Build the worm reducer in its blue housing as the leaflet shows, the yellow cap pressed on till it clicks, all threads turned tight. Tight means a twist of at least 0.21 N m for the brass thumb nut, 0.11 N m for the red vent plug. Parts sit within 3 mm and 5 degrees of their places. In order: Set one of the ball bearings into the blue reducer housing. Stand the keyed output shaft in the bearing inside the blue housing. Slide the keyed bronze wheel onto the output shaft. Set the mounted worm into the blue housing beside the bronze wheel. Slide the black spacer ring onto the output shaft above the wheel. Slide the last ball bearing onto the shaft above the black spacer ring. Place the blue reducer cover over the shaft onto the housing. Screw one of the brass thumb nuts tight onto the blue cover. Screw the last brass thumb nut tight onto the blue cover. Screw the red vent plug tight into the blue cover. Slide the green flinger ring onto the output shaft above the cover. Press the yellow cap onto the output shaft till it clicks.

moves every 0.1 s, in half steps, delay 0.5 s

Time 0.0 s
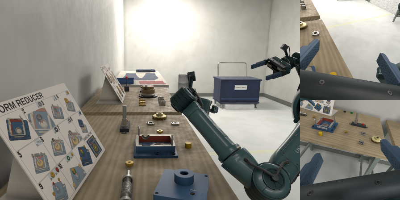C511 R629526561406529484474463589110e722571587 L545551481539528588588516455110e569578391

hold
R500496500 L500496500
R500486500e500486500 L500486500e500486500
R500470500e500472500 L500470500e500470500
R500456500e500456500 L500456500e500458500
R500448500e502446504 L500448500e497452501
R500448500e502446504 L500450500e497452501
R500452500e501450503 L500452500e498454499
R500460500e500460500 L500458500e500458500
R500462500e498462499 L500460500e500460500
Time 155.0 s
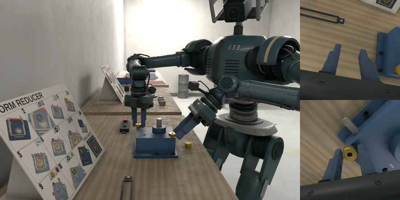C511 R487577504500600500589500454027e480518579 L520565441429571497495500600035e626533411

R501500498499606502500
R500500500499608502500e500500500
R500500500500608500500
R500500500500608500500
R500500500502606501500
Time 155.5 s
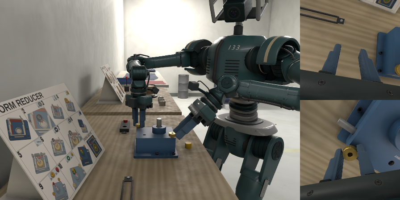C511 R487577504501600500570500428027e480519579 L520565441429571497495500600035e626533411

R500500500502606501500
R500500500502608501500
R502500501502608501500
R501500503502608501500
R501500503502608501500
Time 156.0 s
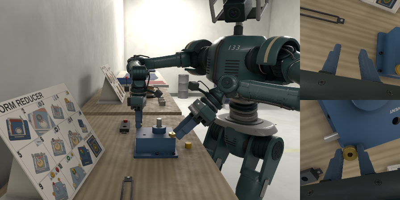C511 R487577504500600499481500402027e480520579 L520565441429571497495500600035e626533411

R501500503502608501500
R501500503502608501500
R503500502502608501500
R503500502502606501500
R503500502502606501500e501504498
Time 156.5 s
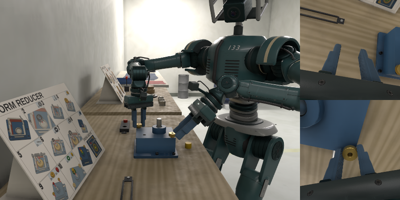C511 R487577504500600500408500460027e480522579 L520565441429571497495500600035e626533411

R503500502502606501500
R503500502502608501500
R503500502502608501500
R503500502502608501500
R504500500502598501500
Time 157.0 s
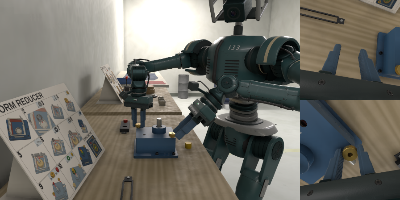C511 R487577504500600499415501553027e481525579 L520565441429571497495500600035e626533411

R504500500503588499500
R504500500503580499500
R504500500503578499500
R504500500500578500500e501502498
R502500501500578500500
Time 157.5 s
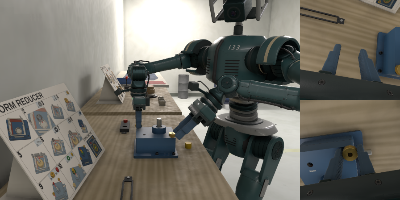C511 R487577504500600499495501600027e481527580 L520565441429571497495500600035e626533411

R499500502500578500500
R501500503503578499500
R501500503503560499500
R502500501500530500500
R502500504500510500500
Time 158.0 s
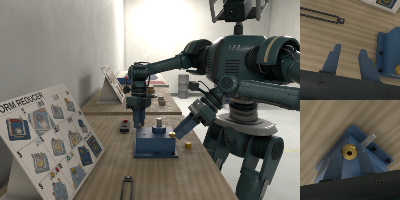C511 R488577504500600499561500579028e482529579 L520565441429571497495500600035e626533411

hold
R500500500500500500500
hold
hold
hold
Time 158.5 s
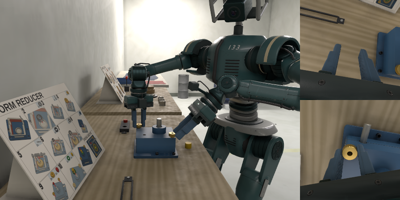C511 R487577504500600500590500544027e482530579 L520565441429571497495500600035e626533411

hold
R500500500500500500510
R500500500500500500508
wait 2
R500492500
R500474500
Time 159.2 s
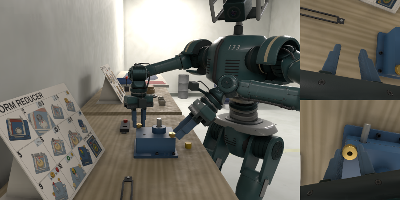C511 R487577504500600500590500544027e482530579 L520565441429571497495500600035e626533411

R498466508501492498507
R493472524501480498500
R486482545500464500500
R479490569500446500500
R474494585500434500500
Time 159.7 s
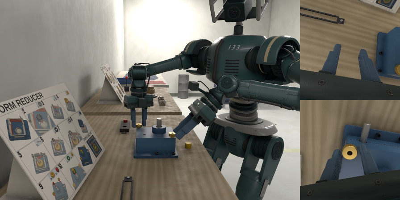C511 R487576504500600500590500544035e482530579 L520565441429571497495500600035e626533411

R470498594501428498500
R472500595501428498500
R472502595500428500500
R472504595500426500500
R470506594501426498500
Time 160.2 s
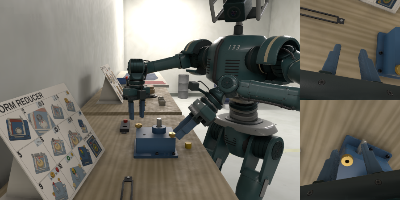C511 R484571515500600500572500569042e482526587 L520565441429571497495500600035e626533411

R470508594501428498500
R470512594500428500500
R473516594500426500500
R473520589500428500500
R476526577500442500500
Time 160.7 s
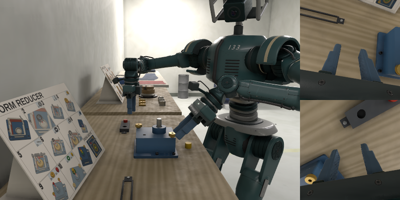C511 R476571540500600500515500599042e487522612 L520565441429571497495500600035e626533411

R484532553500468500500
R491528530
R497516512
hold
hold
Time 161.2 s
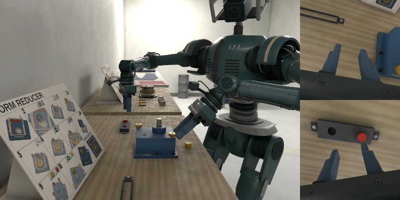C511 R469575564500600500453500588042e498517631 L520565441429571497495500600035e626533411

hold
R496518495
R494536491500500500489
R495548492
R498544496
R500530500
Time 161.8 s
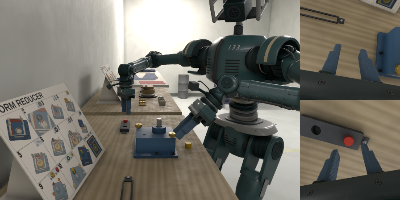C511 R467580570500600500446500584042e502515636 L520565441429571497495500600035e626533411

R498514499500502500469
hold
R500500500
hold
R500498500
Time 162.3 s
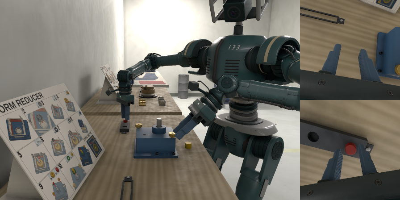C511 R466588568500600500446500584031e500518633 L520565441429571497495500600035e626533411

R500482500
R499464497500496500500
R505458484500476500500
R509462466500452500500
R515464446500432500500e474500470
R519464434501420498500
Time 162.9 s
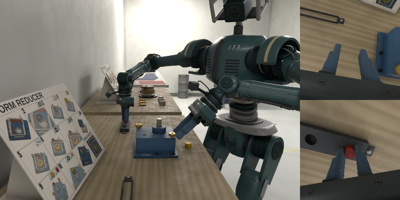C511 R466590568500600500446500584020e500519633 L520565441429571497495500600035e626533411

R521466431501414498500
R522470429498414499500
R522472426498414499500
R520472425500416500500
R520474425500416500500
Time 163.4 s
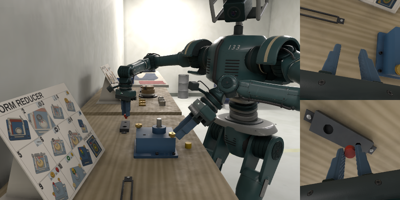C511 R468580562500600500424500564020e498518630 L520565441429571497495500600035e626533411

R522476426498414499500
R522478426498414499500
R523480425500414500500
R524482423500416500500
R523484425500416500500e482490426
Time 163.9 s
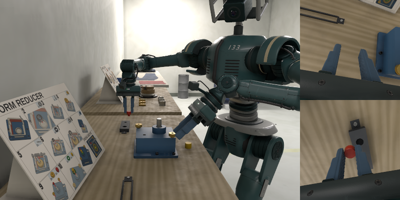C511 R474572543500600500400500492020e489520617 L520565441429571497495500600035e626533411

R523486425500414500500
R522486422498414499500
R522490422498414499500
R523492425500414500500
R523494425500414500500
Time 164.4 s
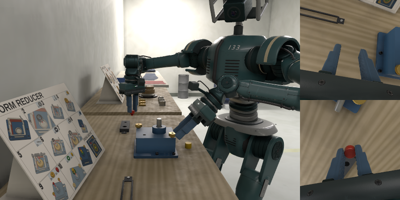C511 R479566524499600500435500424020e482521598 L520565441429571497495500600035e626533411

R524498423498414499500
R525504421498416499500
R523510425499424502500
R517520438499452502500
R513526456
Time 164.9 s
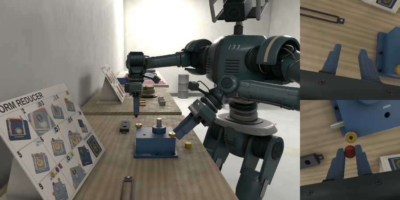C511 R486563504500600500507500400020e480519578 L520565441429571497495500600035e626532411

R507520476
R502508492
R500502500500500500500
hold
hold
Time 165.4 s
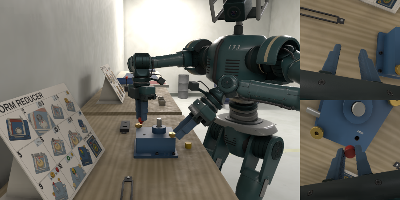C511 R491565484500600500567500426020e483518559 L520565441429571497495500600035e626532411

R507506504
R511514509
R509524508503500499500
R504530505
R500526500
R500518500
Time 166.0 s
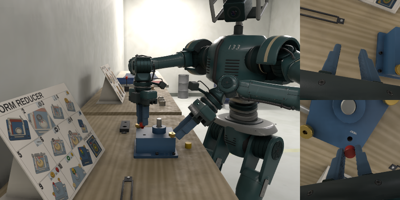C511 R492568481500600500568500426020e484519556 L520565441429571497495500600035e626532411

R500512500
R500510500
R500512500
R497512501499506502500
R497510501500542500500
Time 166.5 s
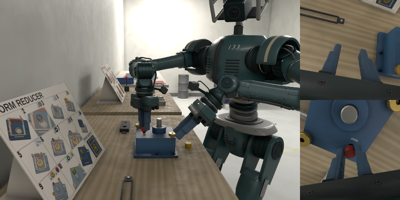C511 R494573483500600501568500426020e484522557 L520565441429571497495500600035e626532411

R497510501500582500500
R497510501502604501500
R497510501502606501500
R497510501502608501500
R497510501501608503500
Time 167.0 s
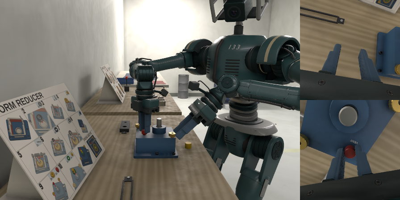C511 R494575483500600500567500426020e484523557 L520565441429571497495500600035e626532411

R496510502502608501500
R498510503502608501500
R498510503502608501500
R498510503502608501500
R498510503502608501500
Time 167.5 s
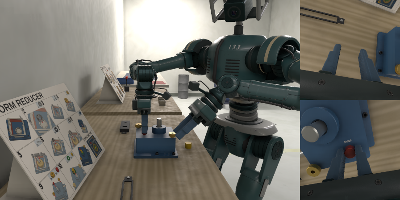C511 R494575482501600500489500401020e485525557 L520565441429571497495500600035e626532411

R498510503502608501500e506524501
R500508504502608501500
R500508504502608501500
R500508504502606501500
R500508504502606501500
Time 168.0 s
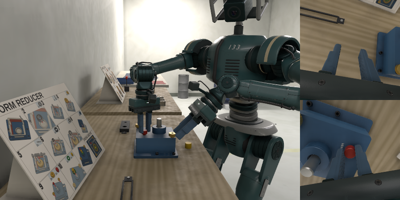C511 R494575482500600499412500452020e486528557 L520565441429571497495500600035e626532411

R502508504503608499500
R502508504503608499500e504508498
R502506504502608501500e502504501
R502506504502608501500
R502506504503608499500e503508499
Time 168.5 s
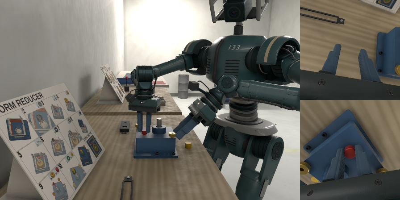C511 R494576482500600499410500544020e487532557 L520565441429571497495500600035e626533411

R503506502501606498500e498494499
R503506502500608500500
R503506502502606501500
R502504501503608499500
R502504501501600498500
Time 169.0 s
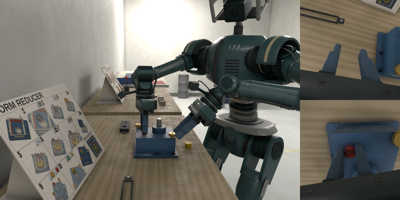C511 R493576482499600499485501599020e488535557 L520565441429571497495500600035e626533411

R502504501500564500500
R502504501500526500500
hold
hold
R500500500500500500500
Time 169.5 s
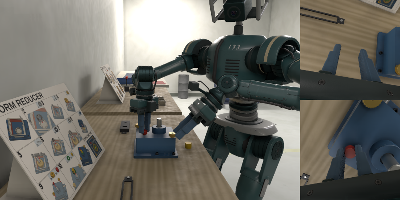C511 R494576483499600500572501570020e488536556 L520565441429571497495500600035e626532411

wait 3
R500500500500500500510
R500500500500500500509
hold
hold
R500500500500498500500
R500502500501466498500
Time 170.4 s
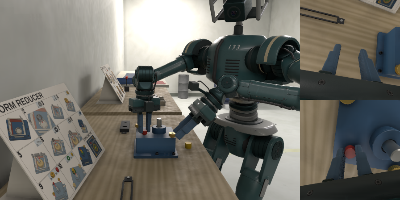C511 R494576483499600500588501547020e489537556 L520565441429571497495500600035e626532411

R500504500501424498500
R500504500501398498500
R500500500500392500500
R500500500500392500500
R501500498500390500500
R500500500501390498500
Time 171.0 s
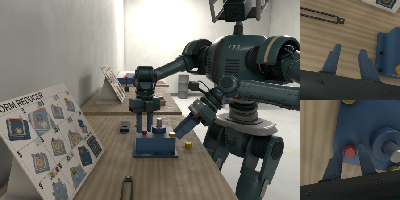C511 R494576483500600500584500555029e489537556 L520565441429571497495500600035e626532411

R500500500499392497500
R500500500498390499500
R500500500500390500500
R500498500500392500500
R500500500501392498500
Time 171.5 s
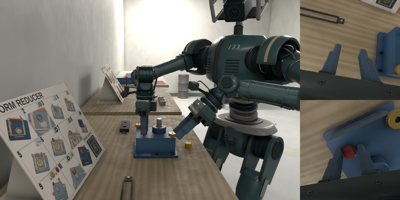C511 R494576483499600500504500600029e487532557 L520565441429571497495500600035e626532411

R500500500501392498500
R500500500500390500500
R500500500498390499500
R500500500499390497500
R500500500501392498500
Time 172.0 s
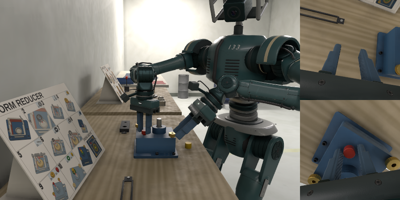C511 R494576483500600500419500559029e485528557 L520565441429571497495500600035e626532411

R500500500500392500500
R500500500500390500500
R500498500500392500500
R500500500501392498500
R500500500501390498500
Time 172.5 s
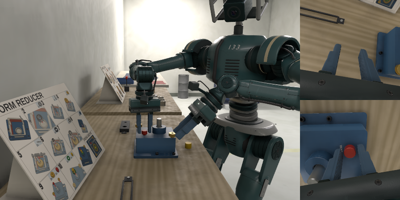C511 R494576483500600500406500465029e485525557 L520565441429571497495500600035e626532411

R500500500499392497500
R500500500498392499500
R500500500500412500500
R500500500500438500500
R500500500500468500500
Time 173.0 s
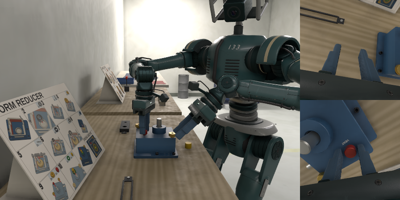C511 R494576483500600500477500403029e484522557 L520565441429571497495500600035e626532411

R500500500500488500500
hold
R500500500500500500471
hold
hold
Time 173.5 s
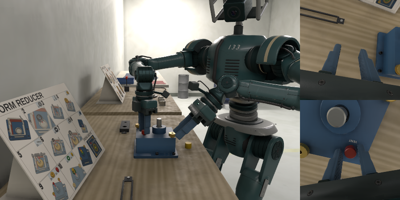C511 R494576483500600500556500417029e484520557 L520565441429571497495500600035e626532411

hold
R499500502500504500500
R499500502500536500500
R499500502502580501500
R499500502502606501500
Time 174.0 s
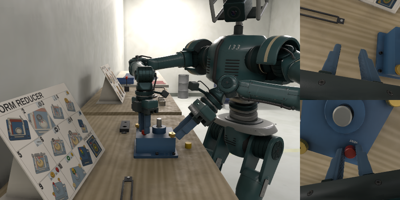C511 R494576482500600500560500420021e484520557 L520565441429571497495500600035e626532411

R499500502500612500500
R499500502500612500500
R499500502502614501500e503514499
R499500502502612501500
R499500502502612501500
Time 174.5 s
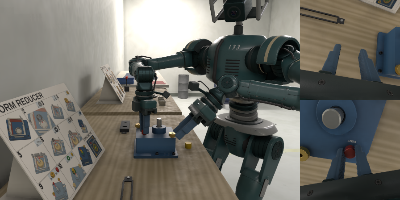C511 R494576483500600500537500407020e484520557 L520565441429571497495500600035e626532411

R499500502502612501500
R499500502502614501500
R499500502502614501500
R499500502502614501500
R499500502502612501500
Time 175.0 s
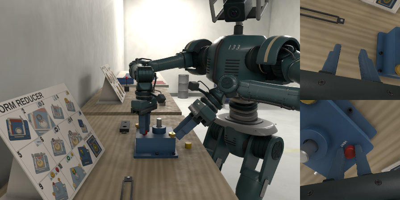C511 R494576482501600500441500420020e484523557 L520565441429571497495500600035e626532411

R499500502502612501500
R501500503502614501500
R501502503502614501500
R501502503502612501500
R501502503502612501500e507522500
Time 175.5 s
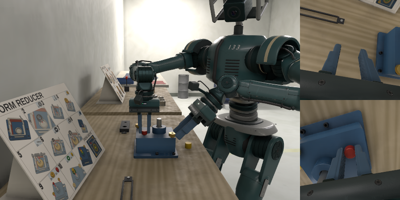C511 R494576482500600499400501508020e485526557 L520565441429571497495500600035e626532411

R501502503502612501500
R501502503502614501500
R501502503502614501500
R501502503502612501500
R501502503500612500500
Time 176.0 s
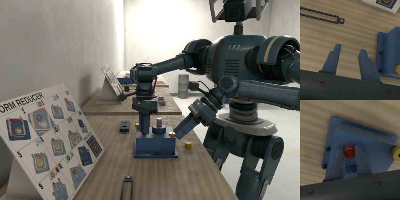C511 R494576482500600499455501589020e486529557 L520565441429571497495500600035e626532411

R502502501500610500500
R502502501502578501500
hold
R502502501501506498500
hold
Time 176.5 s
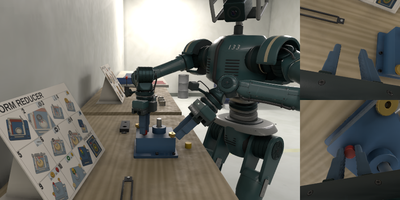C511 R494576482499600500552501586020e488534557 L520565441429571497495500600035e626532411

R502502501500500500510
R502502501500498500509
hold
R500498500
R500498500500498500500
